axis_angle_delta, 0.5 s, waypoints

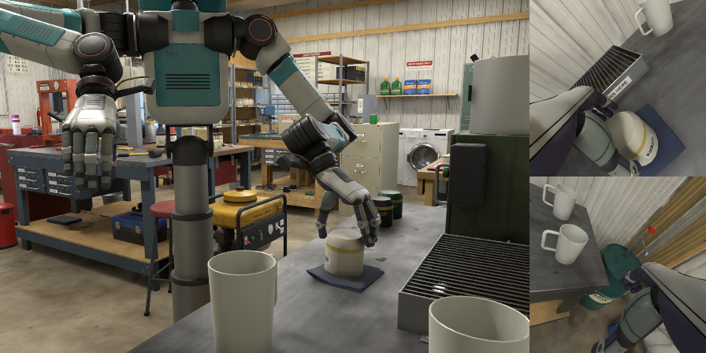R 517 -153 222, 0 0 -100, 100 0 0, 93, tips 15 -10 122, 21 103 119, 4 105 123, -13 105 119, -28 101 98. L 482 276 79, 1 1 -100, -78 -62 -2, 85, tips 15 3 122, 22 -99 120, 3 -95 123, -13 -93 120, -27 -92 103. Camera 1222 -47 331, -96 21 -16, 21 98 -1

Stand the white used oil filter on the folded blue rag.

right position: 0.0 0.0 0.0
left position: -4.0 -0.3 5.9; rotation: 0.82 -0.58 0.02 0.1; gripper: 9.3; thumb: 0.0 0.4 0.1; index: 0.0 -0.4 -0.1; middle: 0.0 -0.7 0.0; ring: 0.0 -0.9 0.0; little: -0.1 -0.8 -0.4
